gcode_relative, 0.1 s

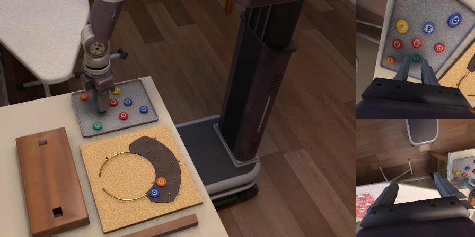R 318 -146 234, 0 0 -100, 0 100 0, 94. L 495 161 42, 1 0 -100, -25 97 0, 32. Base. Camera 639 991 924, -29 -60 -75, -93 36 7

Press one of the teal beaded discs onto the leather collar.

T2 G91 G1 X-0.2 Y0.5 Z0.0
